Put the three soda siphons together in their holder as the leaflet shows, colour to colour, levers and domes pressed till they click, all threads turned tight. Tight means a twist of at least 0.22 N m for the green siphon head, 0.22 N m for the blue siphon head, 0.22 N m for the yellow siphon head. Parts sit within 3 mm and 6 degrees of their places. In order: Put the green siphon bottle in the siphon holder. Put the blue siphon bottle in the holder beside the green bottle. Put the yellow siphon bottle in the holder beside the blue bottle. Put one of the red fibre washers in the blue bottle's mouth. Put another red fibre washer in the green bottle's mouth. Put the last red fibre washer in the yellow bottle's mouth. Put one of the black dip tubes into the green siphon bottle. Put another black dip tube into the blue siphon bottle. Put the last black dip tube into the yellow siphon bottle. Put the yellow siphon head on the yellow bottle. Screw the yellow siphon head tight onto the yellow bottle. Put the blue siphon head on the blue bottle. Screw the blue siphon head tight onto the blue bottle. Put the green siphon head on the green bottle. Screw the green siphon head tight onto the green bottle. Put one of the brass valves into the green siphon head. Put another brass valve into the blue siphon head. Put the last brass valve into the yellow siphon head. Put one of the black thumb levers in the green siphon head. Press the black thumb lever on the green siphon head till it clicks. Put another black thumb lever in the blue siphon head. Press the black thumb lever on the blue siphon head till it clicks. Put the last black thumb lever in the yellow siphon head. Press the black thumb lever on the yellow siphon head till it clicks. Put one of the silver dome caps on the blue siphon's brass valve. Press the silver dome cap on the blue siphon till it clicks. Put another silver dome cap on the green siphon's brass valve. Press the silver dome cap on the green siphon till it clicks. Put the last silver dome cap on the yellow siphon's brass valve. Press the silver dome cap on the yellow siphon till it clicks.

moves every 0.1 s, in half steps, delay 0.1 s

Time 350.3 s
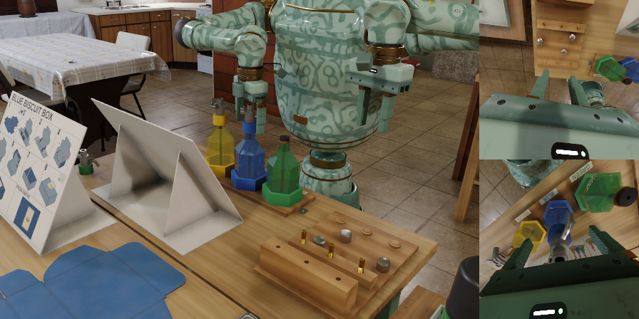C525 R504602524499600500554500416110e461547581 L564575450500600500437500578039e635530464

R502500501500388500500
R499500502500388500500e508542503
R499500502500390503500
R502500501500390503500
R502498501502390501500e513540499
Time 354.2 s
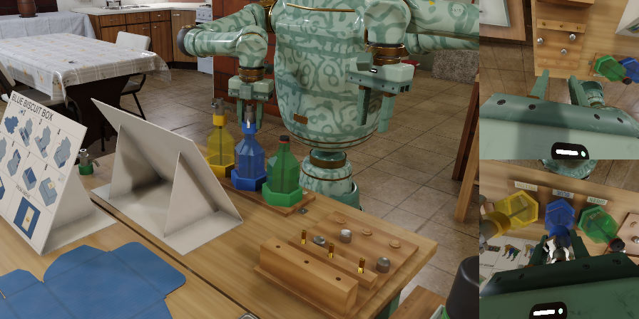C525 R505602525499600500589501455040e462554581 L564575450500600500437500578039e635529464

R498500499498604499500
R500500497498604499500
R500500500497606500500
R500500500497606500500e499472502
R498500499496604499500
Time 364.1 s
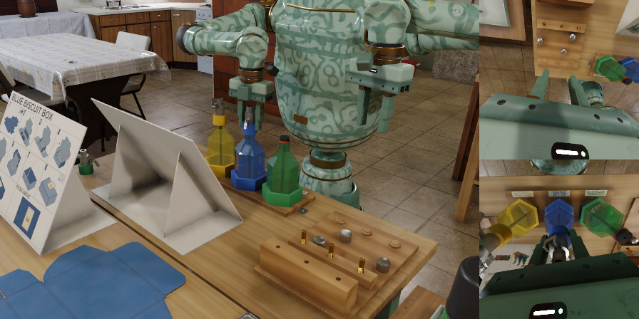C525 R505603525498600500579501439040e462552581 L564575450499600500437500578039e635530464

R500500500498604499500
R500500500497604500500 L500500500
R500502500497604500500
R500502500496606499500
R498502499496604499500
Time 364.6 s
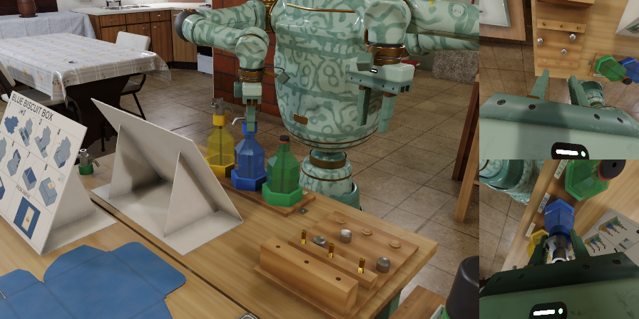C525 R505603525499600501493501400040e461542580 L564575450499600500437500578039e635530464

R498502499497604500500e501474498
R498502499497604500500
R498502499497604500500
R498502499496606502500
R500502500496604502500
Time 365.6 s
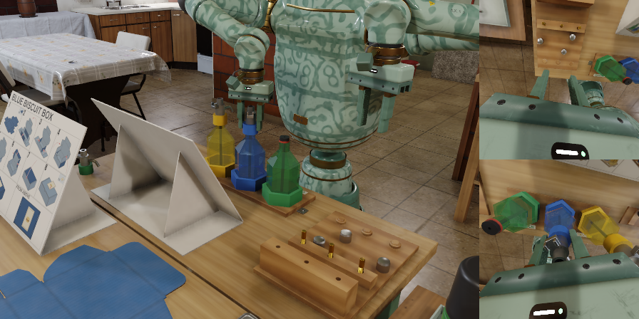C525 R505603524499600500410499544040e465523578 L564575450500600500437500578039e635530464

R500502503499604502500
R500502503499604502500e520466493
R502502501499604502500
R502504501499604502500
R502504501497606500500
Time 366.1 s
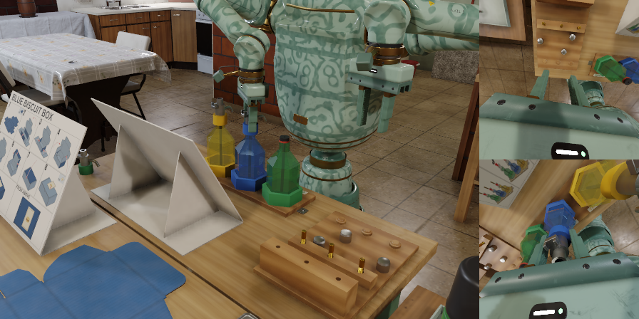C525 R504603524499600500486500599040e470514577 L564575450500600500437500578039e635530464

R502504501497600500500
R502504501499562502500
hold
R501504498499502502500
hold
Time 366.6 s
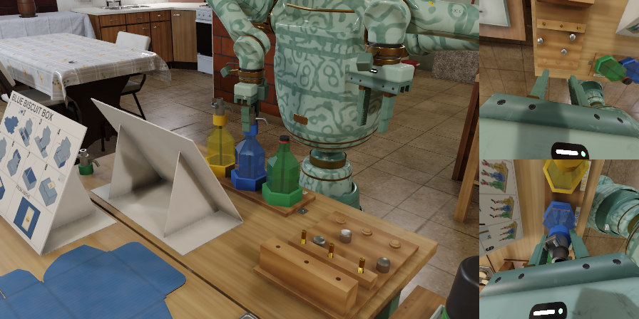C525 R504603525499600500543500590040e475506575 L564575450500600500437500578039e635530464

hold
R500500500500500500500
hold
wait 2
R500500500500500500510
R500500500500500500504
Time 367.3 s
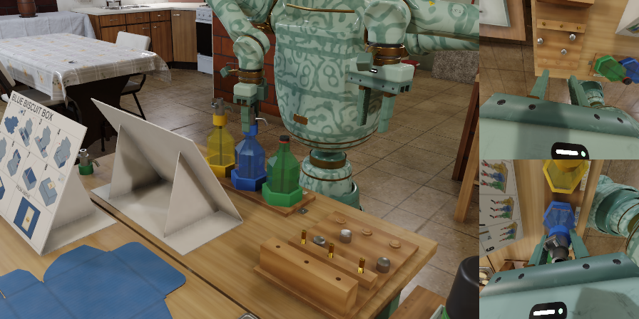C525 R504603525499600500543500590040e475507575 L564575450499600500437500578039e635530464

R502500501500498500540
R502498501500498500540
R502498501500500500540
R500498500500500500533
R500500500
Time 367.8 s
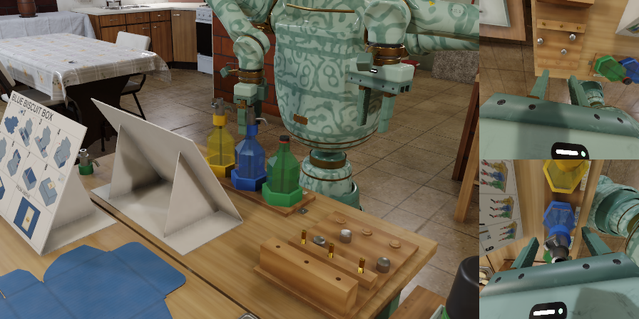C525 R504603524500600500543500590086e475507575 L564575450499600500437500578039e635530464

hold
R502500501499498502500
R502500501499462502500
R502502501499418502500
R500502500500394500500
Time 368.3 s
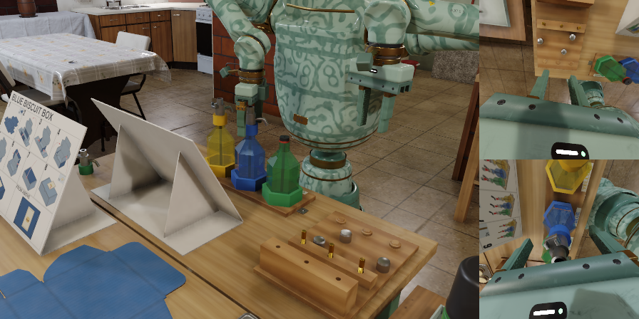C525 R505603524499600500532500595110e474508575 L564575450499600500437500578039e635530464

R500500500502388501500
R500498500502388501500
R500498500500390500500
R500500500500390500500
R500500500502390501500
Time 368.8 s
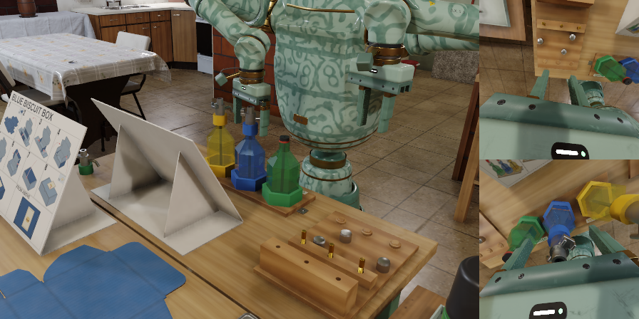C525 R504604524499600500436499577110e467519578 L564575450499600500437500578039e635530464

R500500500500390503500
R502498501502388501500
R500498503502388501500
R499500502500388500500
R500500500500390500500
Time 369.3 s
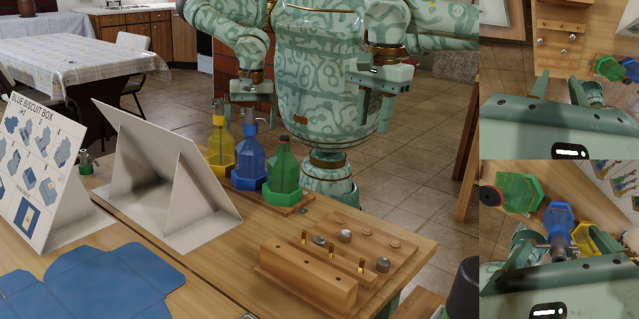C525 R505604524499600500402499483110e463529579 L564575450499600500437500578039e635530464

R500500500502388501500
R500498500500390503500
R502498501499388502500
R502500501500390500500
R500500500502390501500e500542503
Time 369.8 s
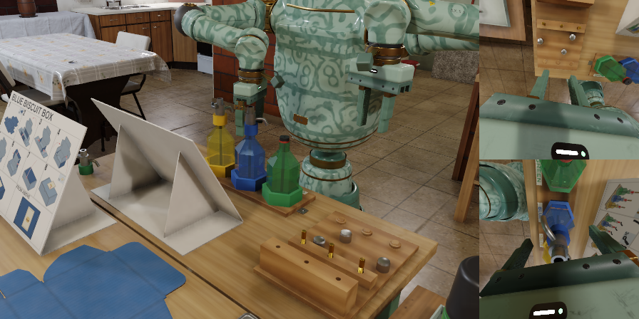C525 R504604524499600500456499410110e461539580 L564575450499600500437500578039e635530464

R500500500500388503500
R500500500500388503500
R500500503502390501500
R502500501502390501500
R500498500500388500500e506542502
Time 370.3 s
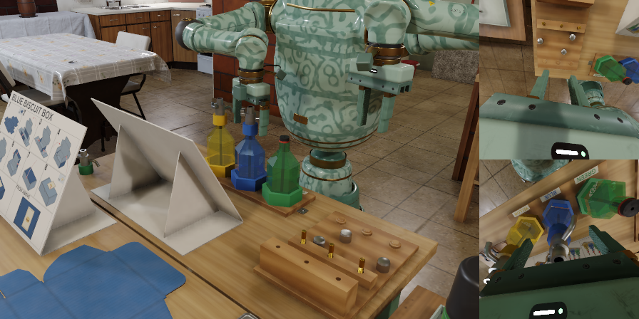C525 R504604524499600500564501423110e461549581 L564575450500600500437500578039e635529464

R500498500500388500500
R499500502499390502500
R500500500500390503500
R500500500500390503500e513538499
R502500501502390501460
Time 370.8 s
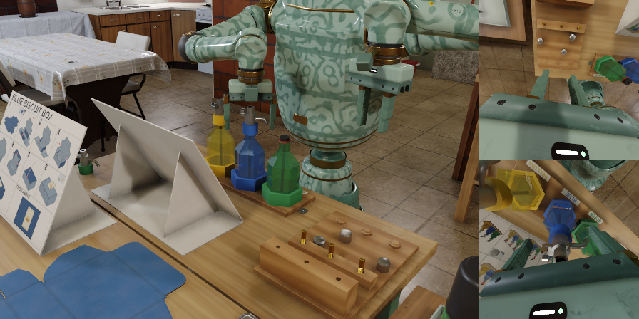C525 R504604524499600500599501517110e463559582 L564575450499600500437500578039e635530464

R502500501502388501460
R500498500500392500460e517538500
R500498500500426500478
R500500503500470500500
hold
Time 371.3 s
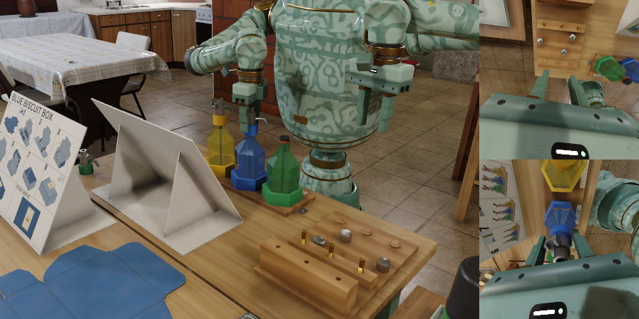C525 R505604524499600500545501589049e467569582 L564575450499600500437500578039e635530464

hold
R500500500500502500497
hold
R500500500500500500497
R502498501
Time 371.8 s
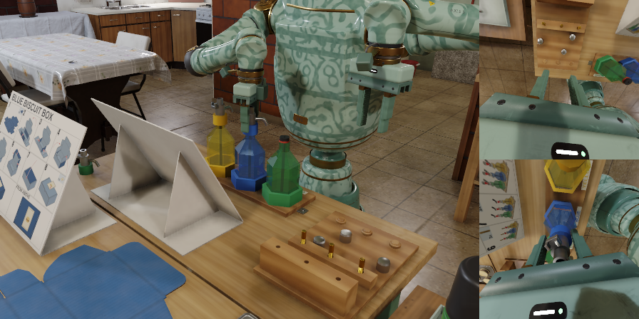C525 R504604524499600500542501591046e467569582 L564575450500600500437500578039e635530464

R500498500499500502497
hold
R500500500500500500497
hold
hold
